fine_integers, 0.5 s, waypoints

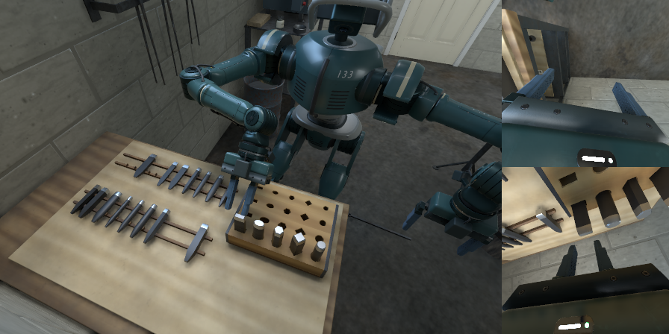R 588 -5 161, 69 13 -71, -12 99 6, 32. L 379 421 114, 0 0 -100, 0 100 0, 110. Base. Camera 852 190 664, -58 -35 -74, -53 85 1
58809,-549,16123,-1118,23679,1326,3241,37863,42051,11362,10,-31414,14,11000,0,0,0

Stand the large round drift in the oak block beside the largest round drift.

60507,-6988,16815,8335,22771,5151,3240,37846,42039,11378,6,-31413,12,11000,-3,-28,-1
